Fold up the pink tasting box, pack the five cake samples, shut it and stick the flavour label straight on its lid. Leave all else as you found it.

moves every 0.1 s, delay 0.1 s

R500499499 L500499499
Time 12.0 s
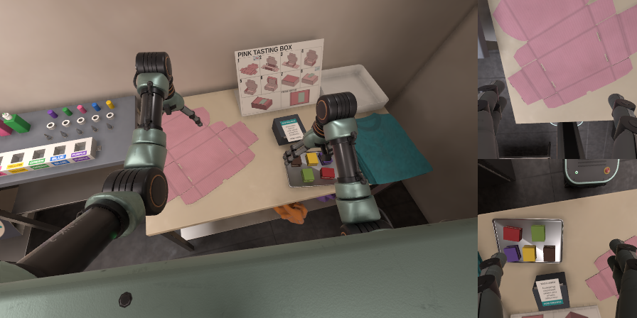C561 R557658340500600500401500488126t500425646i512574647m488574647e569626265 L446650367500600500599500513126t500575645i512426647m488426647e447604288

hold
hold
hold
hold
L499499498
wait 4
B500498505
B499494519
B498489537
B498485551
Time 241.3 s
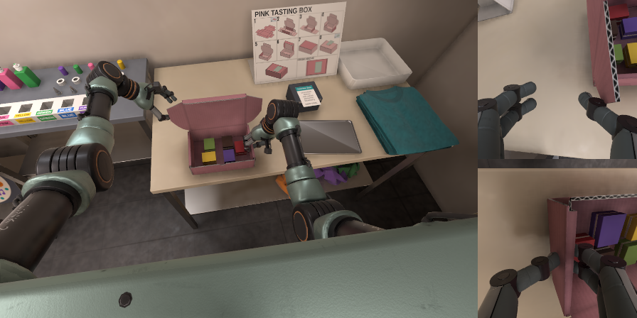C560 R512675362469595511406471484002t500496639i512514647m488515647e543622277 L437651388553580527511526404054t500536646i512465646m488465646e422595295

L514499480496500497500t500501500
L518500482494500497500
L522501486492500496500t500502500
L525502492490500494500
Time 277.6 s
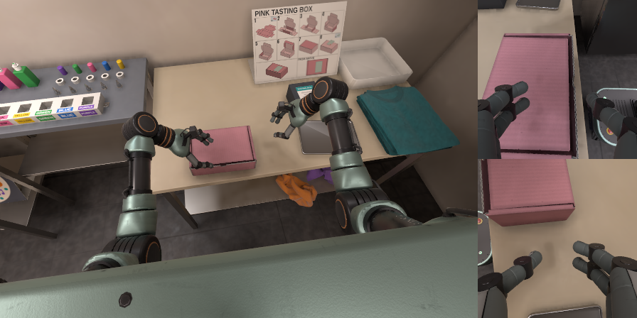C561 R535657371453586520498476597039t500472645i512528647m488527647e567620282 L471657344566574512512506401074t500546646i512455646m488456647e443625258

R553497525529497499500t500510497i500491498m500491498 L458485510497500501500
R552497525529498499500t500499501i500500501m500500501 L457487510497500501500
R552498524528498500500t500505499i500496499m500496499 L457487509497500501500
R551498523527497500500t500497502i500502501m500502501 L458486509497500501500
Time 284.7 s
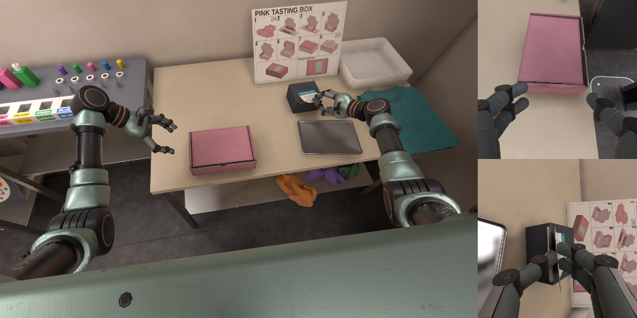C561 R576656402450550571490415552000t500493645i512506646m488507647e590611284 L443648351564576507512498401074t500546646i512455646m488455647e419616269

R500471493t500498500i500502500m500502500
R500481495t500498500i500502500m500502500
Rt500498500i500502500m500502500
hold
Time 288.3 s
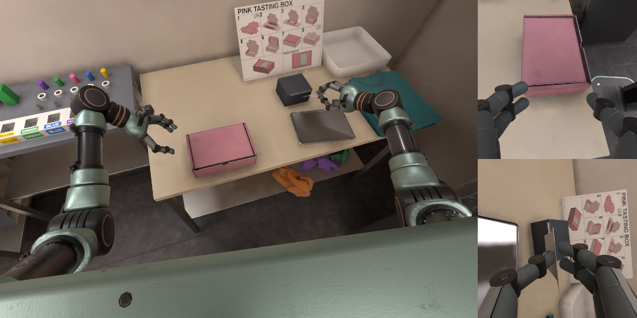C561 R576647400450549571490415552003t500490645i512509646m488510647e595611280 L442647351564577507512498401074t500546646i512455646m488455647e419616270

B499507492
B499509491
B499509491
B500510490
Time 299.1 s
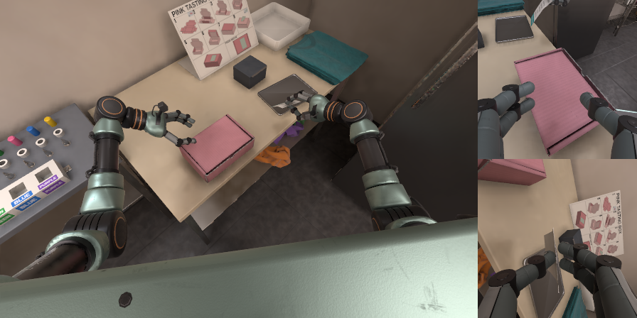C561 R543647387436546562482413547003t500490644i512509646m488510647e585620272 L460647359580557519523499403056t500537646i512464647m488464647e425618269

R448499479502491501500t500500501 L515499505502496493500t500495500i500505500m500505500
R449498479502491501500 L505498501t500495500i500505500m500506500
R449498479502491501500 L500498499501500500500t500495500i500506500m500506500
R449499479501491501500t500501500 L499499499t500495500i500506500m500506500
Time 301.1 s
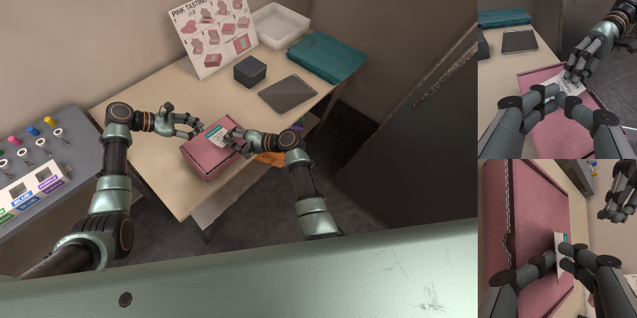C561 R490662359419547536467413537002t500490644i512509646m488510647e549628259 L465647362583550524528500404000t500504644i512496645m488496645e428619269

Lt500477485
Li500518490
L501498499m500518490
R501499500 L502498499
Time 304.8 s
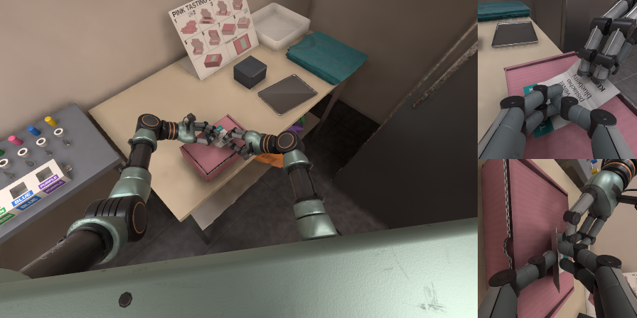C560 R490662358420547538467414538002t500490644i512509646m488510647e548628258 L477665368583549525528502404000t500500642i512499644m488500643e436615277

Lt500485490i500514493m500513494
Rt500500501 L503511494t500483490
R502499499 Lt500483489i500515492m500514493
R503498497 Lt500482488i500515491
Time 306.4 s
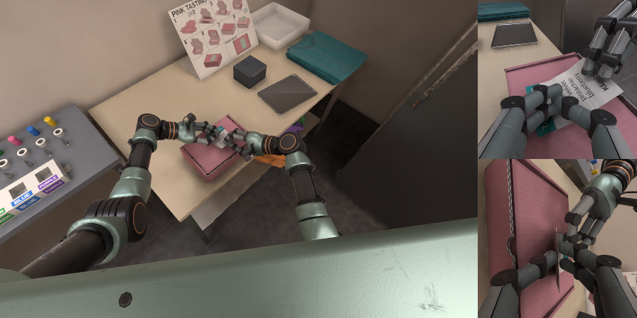C561 R491661357420547538467414538000t500492644i512509646m488510647e548629256 L477665368584549525528501404000t500501643i512498645m488500644e436615277

Lt500485491
Rt500499500 Lt500484491i500514493m500512494
Rt500499500 Lt500484490
L500502498t500483489i500515492m500513493
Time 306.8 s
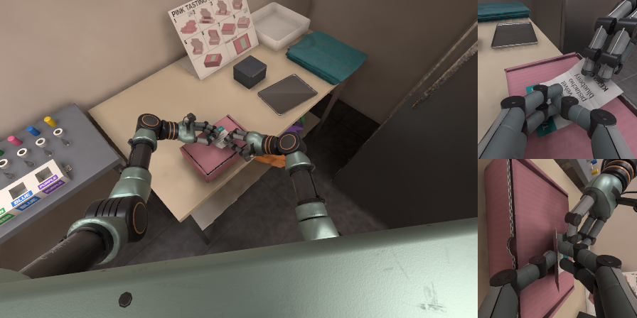C561 R491661357420547538467414538001t500491644i512509646m488510647e548629256 L477665368584549525528501404000t500500643i512499645m488500644e436615277

L500504498t500485491i500513493m500512494
Rt500499501 L500507498i500514493
L500510498t500483489i500515492m500513493
L500512498
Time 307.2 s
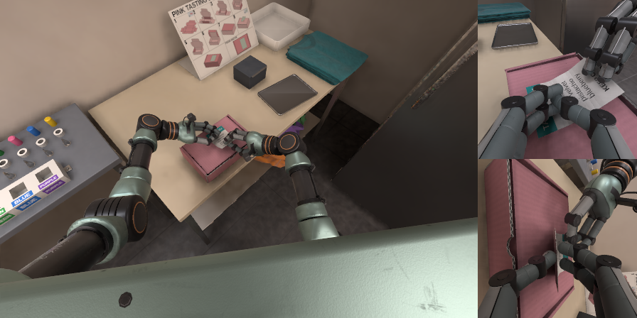C560 R491661357420547538467414538002t500490644i512509646m488510647e548629256 L477665368584548525528502404000t500500643i512499645m488501643e436614277

L499513497t500482488i500516491m500513494
L499514496t500480486i500517490m500514493
Lt500479486i500518490m500514493
hold
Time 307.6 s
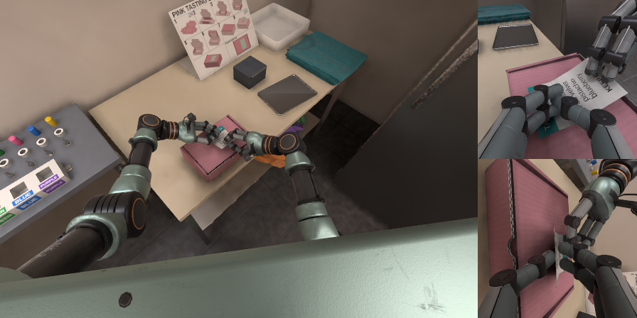C560 R491661357420547538467413538003t500490645i512509646m488510647e548629257 L477665370584547526528502404000t500500642i512499645m488503642e435613280

hold
L499514495i500517490
L499515495
Rt500501500
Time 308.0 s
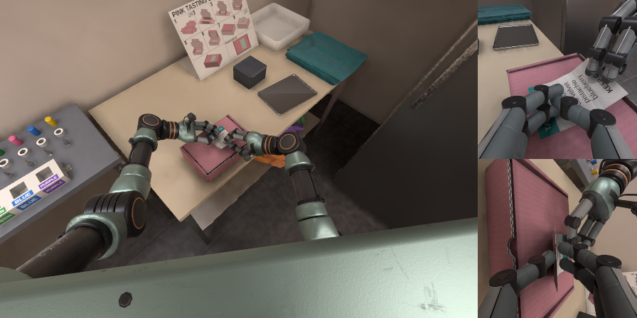C560 R491661357420547538467413538003t500489645i512509646m488510647e548629257 L477665370584547526528502404000t500499642i512500645m488503642e435613280

hold
R501499499
R503499498 Lt500480487m500512494
R504499497t500500499
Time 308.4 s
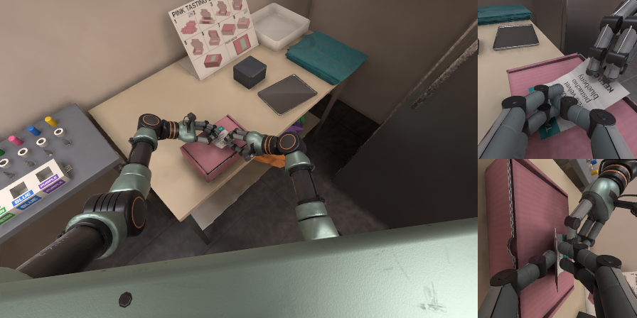C560 R491661357420547538468413538002t500490645i512509646m488510647e548629257 L477665370584547526528502404000t500499642i512500645m488504641e435613280

R504499496 Lt500481487
R504498496 Lm500511495
Rt500504498
Rt500505497
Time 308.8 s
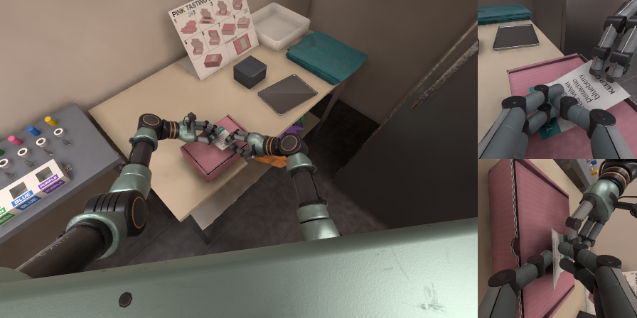C560 R492661356420547538468413538006t500487646i512509646m488510647e549629255 L478665370584547526528502404000t500499642i512500645m488505641e436613279

hold
Rt500505497
Rt500505497
hold
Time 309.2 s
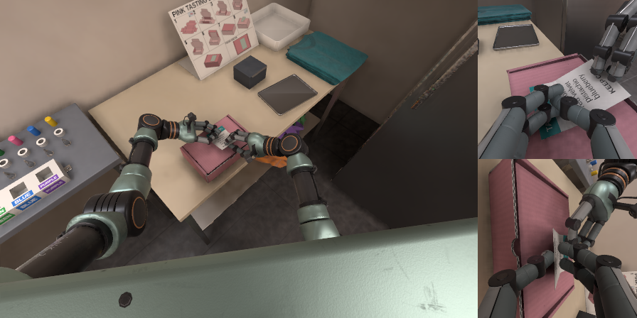C560 R492661356420547538468413538004t500488645i512509646m488510647e549629255 L478665370584547526528502404000t500499642i512500645m488505641e436613280

Rt500505498
Rt500505498
hold
hold
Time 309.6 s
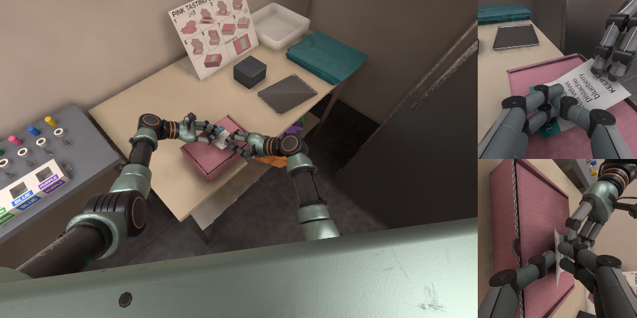C560 R492661356420547538468413538002t500490644i512509646m488510647e549629255 L478665370584547526528502404000t500499642i512500645m488505641e436613280

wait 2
R501500500t500502499
hold
Rt500501499
R502500501
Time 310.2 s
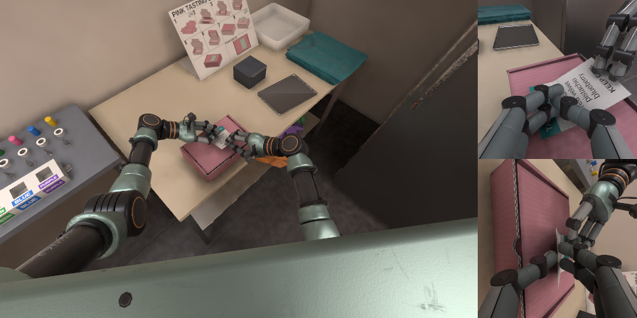C560 R492661356420547538468413538000t500492644i512509646m488510647e549629255 L478665370584547526528502404000t500499642i512500645m488505641e435613280

R502500502 L499515493
R503499503t500500499 Li500516491
Rt500499500
R501500502
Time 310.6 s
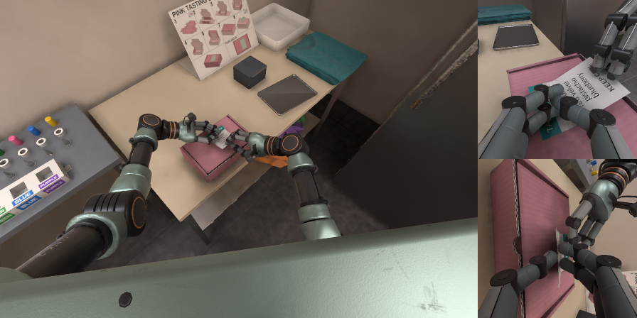C560 R493661356420547538468413538001t500491643i512509646m488510647e550629256 L478665370584547526528502404000t500499642i512500645m488505641e436613280

hold
Rt500500501 L498516494
hold
hold
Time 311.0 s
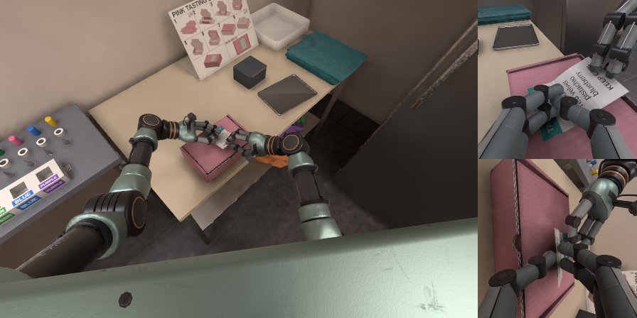C560 R493661357420547538467413538002t500491644i512509646m488510647e550629256 L478665370584547526528502404000t500499642i512500645m488505641e435613280

Li500517490
hold
R499501502t500499500
hold
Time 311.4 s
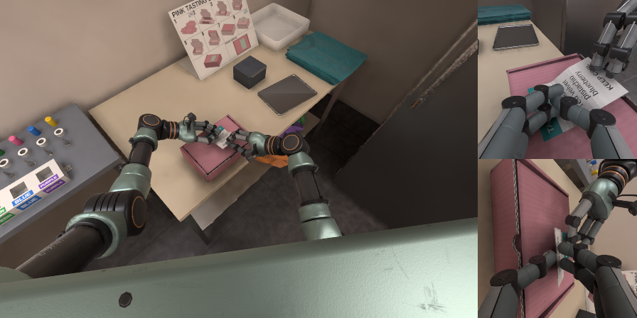C560 R493661357420547538467413538002t500490644i512509646m488510647e550629256 L478665370584547526528502404000t500499642i512500645m488505641e435613280

R499501502
hold
hold
hold
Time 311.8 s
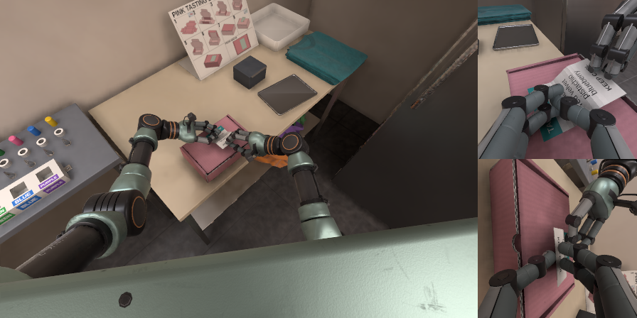C560 R492661357420547538467413538003t500489645i512509646m488510647e550629257 L478665370584547526528502404000t500499642i512500645m488505641e435613280

hold
Rt500501500
hold
hold
hold
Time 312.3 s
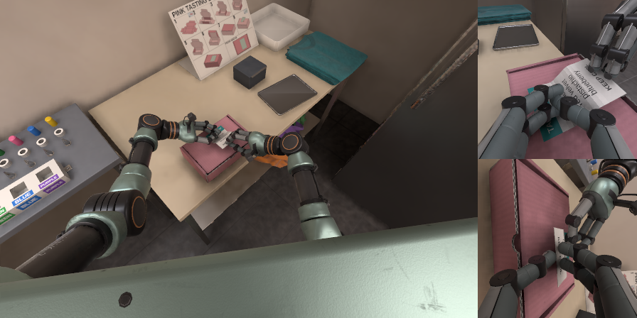C560 R492661357420547538468413538002t500490645i512509646m488510647e550629257 L478665370584547526528502404000t500499642i512500645m488505641e435613280

hold
hold
hold
Rt500500499
hold
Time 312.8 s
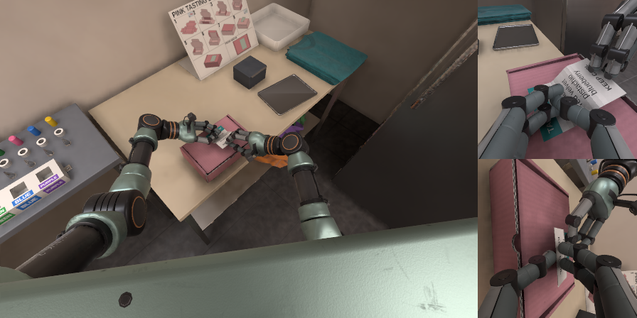C560 R492661357420547538468413538002t500490645i512509646m488510647e550629257 L478665370584547526528502404000t500499642i512500645m488505641e435613280

L498515494
L498513494
R501500500 L498512494
R502500499 L498510494i500516491
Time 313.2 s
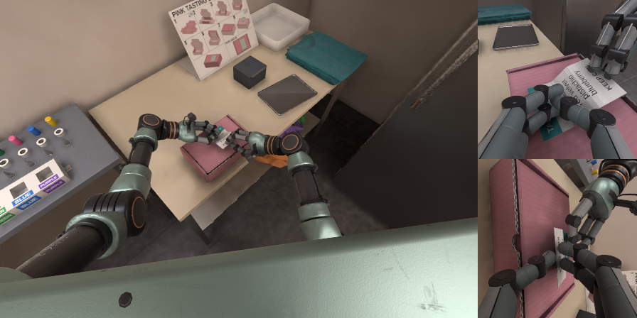C560 R492661357420547538467413538002t500490644i512509646m488510647e550629257 L478665370584547526528502404000t500499642i512500645m488505641e435613280

R502500498 Lt500482488m500510495
R503500497
R502500497t500500501i500501500m500501500 L499510495t500483489i500515491m500510495
R501500498t500499501
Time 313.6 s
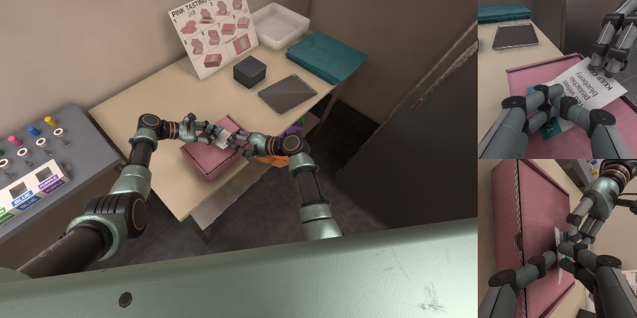C560 R494661356420547538467413538002t500490644i512509646m488510647e551629255 L478665369584548526528502404000t500499642i512500645m488504642e436614279

hold
Rt500499501i500501501 Lt500482488i500516491
Rt500499501 Lm500511495
Rt500499501
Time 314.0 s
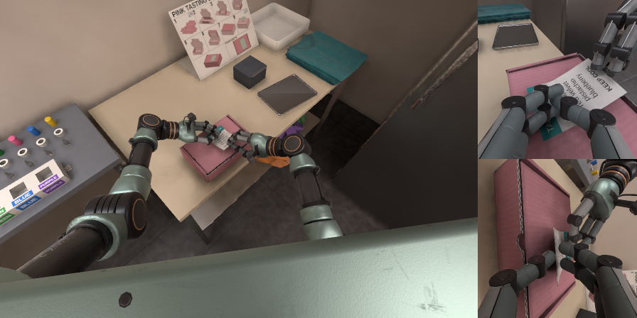C560 R494661355420547538467413538004t500489645i512510646m488511647e551629255 L478665369584548526528502404000t500499642i512500645m488504642e436614279

hold
R500500499 Lt500483489i500515492m500510495
hold
hold
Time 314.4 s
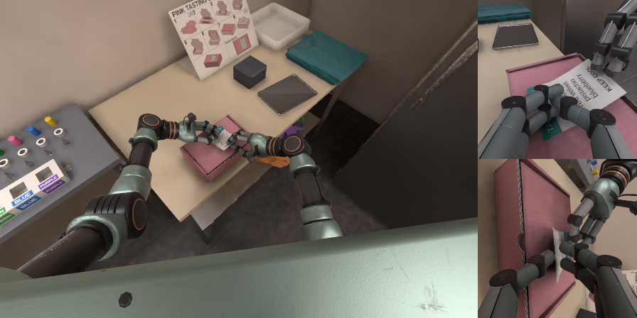C560 R494661355420547538467413538005t500488646i512511647m488511647e551629255 L478665369584548526528502404000t500499642i512500645m488504642e436614279

Lm500509495
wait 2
Lt500482488i500516491m500511495
Lt500481488
hold
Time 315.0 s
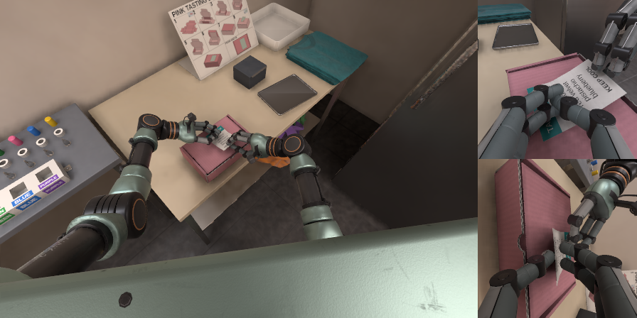C560 R494661355420547538467413538005t500488646i512511647m488511647e551629255 L478665369584548526528502404000t500499642i512500645m488504642e436614279

Lt500483489i500515491m500510495
Lt500485491i500513493m500508496
Lt500486491
Lt500485490
Li500514492
Lt500484490m500509496
Li500515492
hold
R504498497 Li500514492
R510496491
R517491487
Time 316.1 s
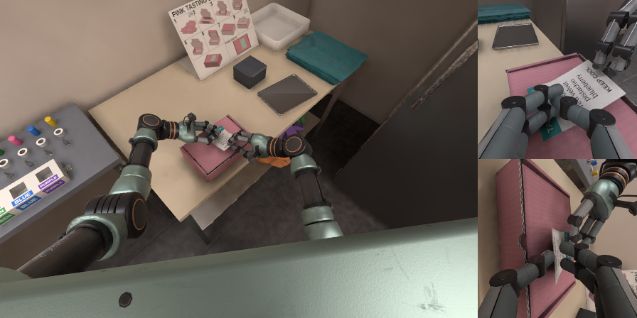C560 R495661354420547538467414538005t500488646i512511647m488511647e551629254 L478665369584548525528502404000t500499642i512499645m488504642e436614279

R524485487
R529480489 L501510493
R532478490 L504510490498500502500t500485490m500508496
R534476491 L508510486497500502500i500514493m500509496
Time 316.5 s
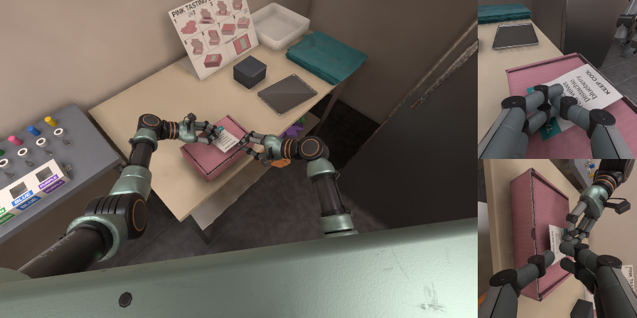C560 R506654349420547538467414538005t500488646i512510647m488511647e561630249 L478665369584548526528502404000t500499642i512499645m488504642e436614279

R533476490 L512510483496501502500t500484490i500515492m500511495
R527481491 L513509482t500482488i500517491m500512494
R513491495 L513510482497500502500t500483489i500516491m500511495
L514510482i500515491
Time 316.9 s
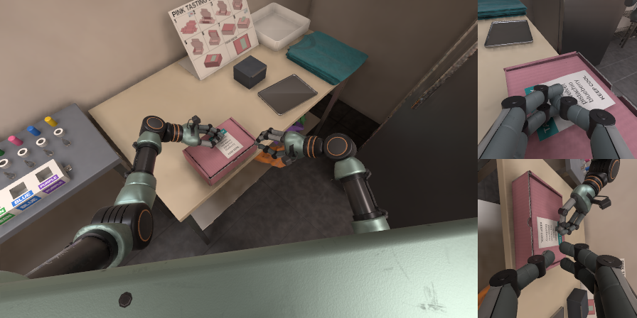C560 R518646345420547538467414538005t500488646i512510647m488511647e578627246 L481665364583550524528501404000t500499642i512499645m488503642e438617274

R499500501 L514510482i500515491m500511495
L515510482
L516510481t500482488i500516491m500512494
L517510481
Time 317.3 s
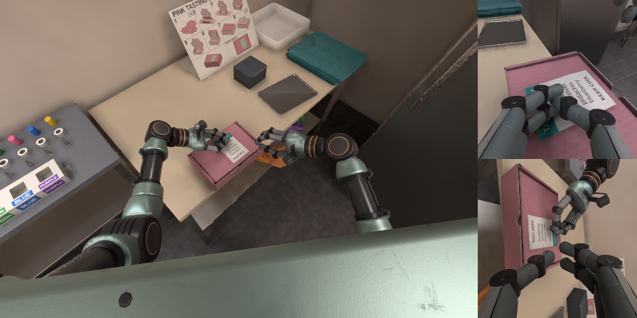C560 R518646345420547538467414538005t500488646i512510647m488511647e580627246 L487665360582551524528500404000t500499642i512500645m488503642e443620268

L517510481
L514510484i500517491
hold
hold
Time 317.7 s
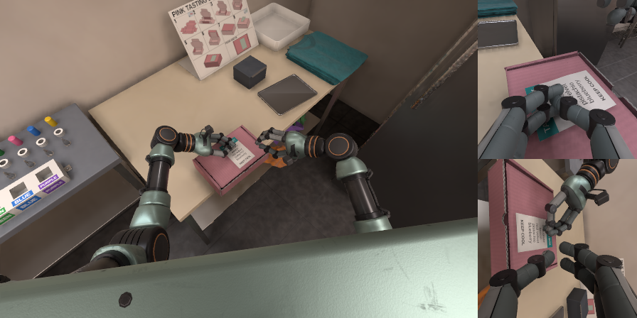C560 R518646346420547538467414538005t500488646i512510647m488511647e579627246 L492665355582551524528500404000t500499642i512500645m488504641e447623263

Li500516491
Lt500483489m500511495
hold
R500499499 Lt500482488
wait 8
L497510500
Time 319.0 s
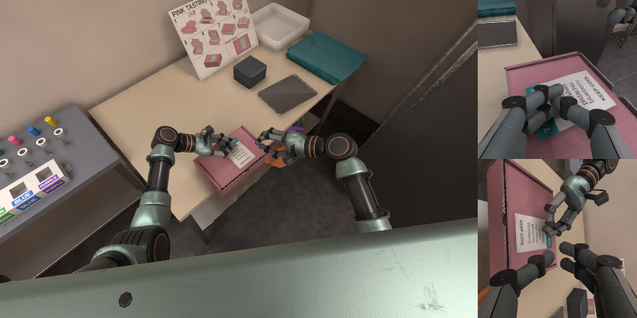C560 R518646345420547538467414538005t500488646i512510647m488511647e580627246 L492665355582551524528500404000t500499642i512500645m488504641e448623263

L493510505
L488510509t500484490i500515492m500509496
L486509511t500485490i500514492m500507497
L485509512t500486491i500513493m500506498
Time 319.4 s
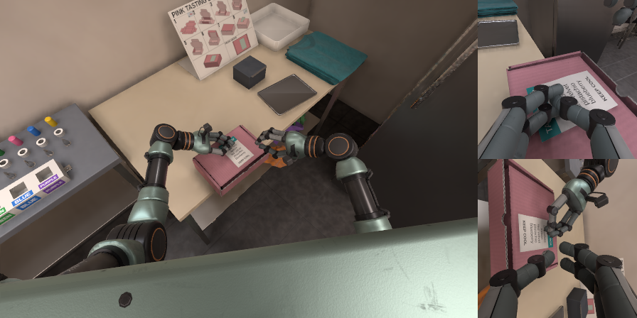C560 R517646346420547538468413538005t500488646i512510647m488511647e579627246 L490665358583551523528499404000t500499642i512500645m488506641e445621267

L485509512m500505498
L484509512t500485491m500506498
L484509512
L484509513t500485491m500504499
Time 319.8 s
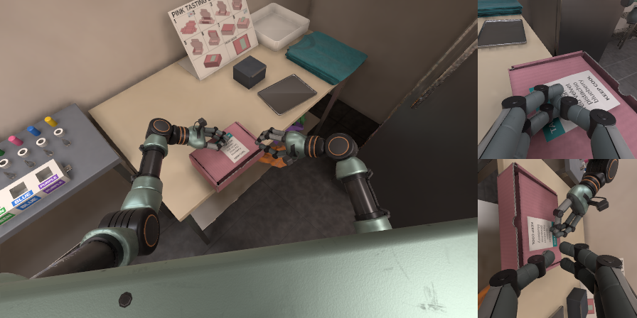C560 R517646346420547538468413538005t500488646i512510647m488511647e579627246 L485666363583551523528499404000t500499642i512500645m488508640e441618273

L485508512t500487493i500512494m500502500
L488508507t500488494i500510495m500500501
L492508502t500489494m500499501
Lt500491495i500508496m500497502
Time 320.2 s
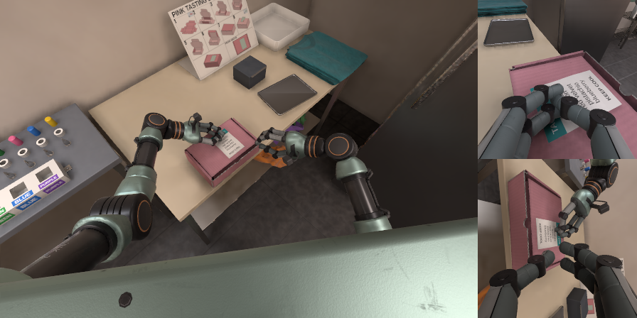C560 R517646346420547538468413538005t500488646i512510647m488511647e579627246 L481666368583551523528498404000t500500643i512499645m488509640e438614279

Lt500492496i500507497m500497503
Lt500490495i500509496m500498502
hold
Lt500493497i500507497m500496503
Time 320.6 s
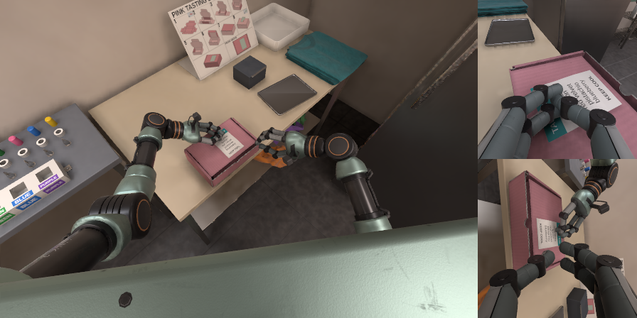C560 R517646346420547538468413538005t500488646i512510647m488511647e579627246 L481666368583551523528499404000t500500643i512499646m488509640e438614279

Lt500494497i500506497m500495503
Lt500495497
Lt500495498i500505497m500494504
Lt500493496i500508496m500496502
Lt500489495i500510495m500499502
Lt500489494i500511495m500499501
Lt500488494i500511494m500500501
Lt500493497i500507497m500496503
R495509497501502499500t500505500i500494500m500495500 L497504498
R489525489503506497500 L498496497t500494497
R484537483504509496500t500505500m500494500 L497489498t500497499i500504498m500494504
R483539481504509495500t500504498i500496498m500496498 L497485501t500499500i500503499m500494503
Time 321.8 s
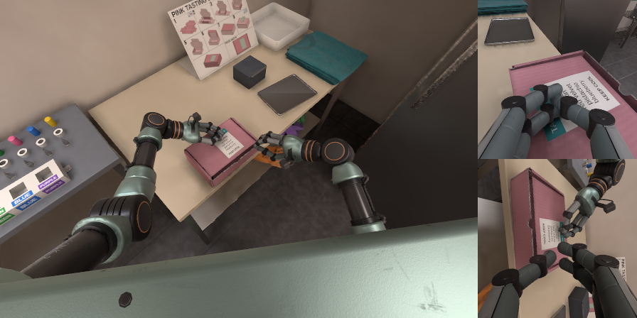C561 R515651343422547542467413538000t500491646i512507647m488508647e575628241 L480665367582552523528498404000t500499643i512498646m488507641e438615277

R484538482504508496500t500513494i500490495m500490495 L495486504t500501500i500502499m500495502
R486535487503507497500t500522488i500482491m500483492 L492490508t500503501i500501500m500493503
R488532495502505497500t500526483i500479488m500480489 L492494509t500502501i500501499m500494503
R489528503t500524484 L496497506500501500500t500496498i500506497m500498501
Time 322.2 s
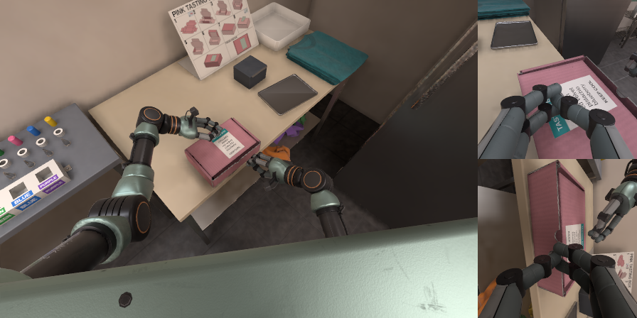C560 R510667337431549553467413537000t500497644i512503645m488503645e560628228 L479660369582552523528499404000t500500643i512497646m488505643e437614278

R490524508t500520487i500483491m500484491 Lt500496498i500506497
R491517509t500522485i500481489m500482490 Lt500497499i500505498
R492510508 Li500505498
R492503508 Lt500498499
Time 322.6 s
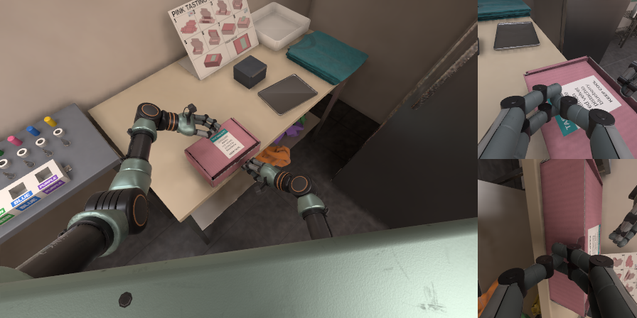C561 R505677339432550554466413537000t500499643i512501645m488501645e555629231 L478660371582552523527499404000t500499643i512497646m488504643e437612280

R492500508t500521486i500482490 Lt500502501i500502499m500495503
R492499508m500483490 Lm500494503
R492499508m500484491 Lm500495503
R492499508t500520487i500483491 Lt500502501m500494503
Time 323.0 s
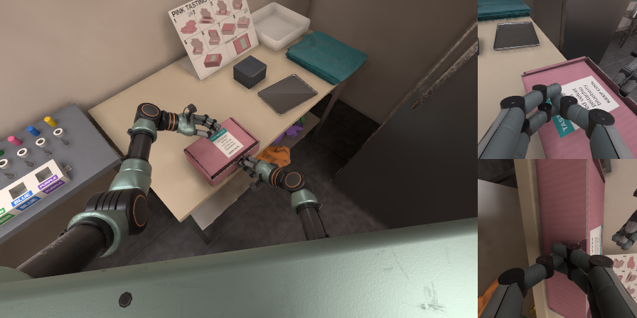C561 R502678343432550554467413537000t500499643i512501645m488501645e551629235 L478660371582552523527499404000t500500643i512497646m488504643e437612280

R494499506
Lt500503501i500501500
Rt500519488i500484491m500485492
R500499499t500518488i500485491
